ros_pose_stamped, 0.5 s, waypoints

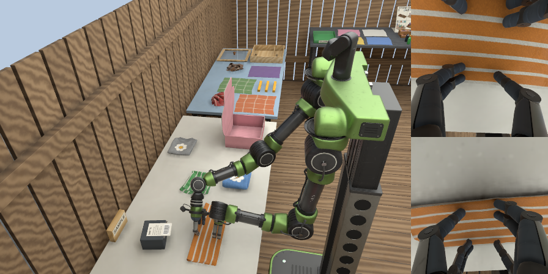R 588 157 27, -4 0 -100, 0 -100 0, 51, tips 0 -34 146, 12 33 147, -12 33 147. L 490 157 28, 11 -1 -99, 0 -100 1, 51, tips 0 34 146, 12 -33 146, -12 -33 147. Base. Camera 214 1161 1299, 24 -79 -56, -97 -24 -7
right_pose: {position: {x: 0.5884, y: 0.1569, z: 0.0271}, orientation: {x: 1.000, y: -0.001, z: -0.018, w: 0.001}}
right_gripper: {position: 0.0506}
right_thumb: {thumb_x: 0.0000, thumb_y: -0.0344, thumb_z: 0.1457}
right_index: {index_x: 0.0115, index_y: 0.0334, index_z: 0.1466}
right_middle: {middle_x: -0.0115, middle_y: 0.0333, middle_z: 0.1469}
left_pose: {position: {x: 0.4902, y: 0.1574, z: 0.0277}, orientation: {x: 0.998, y: -0.001, z: 0.055, w: 0.005}}
left_gripper: {position: 0.0506}
left_thumb: {thumb_x: 0.0000, thumb_y: 0.0345, thumb_z: 0.1458}
left_index: {index_x: 0.0115, index_y: -0.0332, index_z: 0.1464}
left_middle: {middle_x: -0.0115, middle_y: -0.0333, middle_z: 0.1466}
base: {forward: 0.0000, left: 0.0000, turn_left: 0.000}

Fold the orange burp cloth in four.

right_pose: {position: {x: 0.5884, y: 0.1568, z: 0.0140}, orientation: {x: 1.000, y: -0.001, z: -0.017, w: 0.000}}
right_gripper: {position: 0.0521}
right_thumb: {thumb_x: 0.0000, thumb_y: -0.0346, thumb_z: 0.1457}
right_index: {index_x: 0.0115, index_y: 0.0337, index_z: 0.1467}
right_middle: {middle_x: -0.0115, middle_y: 0.0343, middle_z: 0.1468}
left_pose: {position: {x: 0.4902, y: 0.1572, z: 0.0141}, orientation: {x: 0.999, y: -0.001, z: 0.051, w: 0.004}}
left_gripper: {position: 0.0515}
left_thumb: {thumb_x: 0.0000, thumb_y: 0.0341, thumb_z: 0.1459}
left_index: {index_x: 0.0115, index_y: -0.0328, index_z: 0.1464}
left_middle: {middle_x: -0.0115, middle_y: -0.0342, middle_z: 0.1469}
base: {forward: -0.0001, left: 0.0000, turn_left: 0.000}
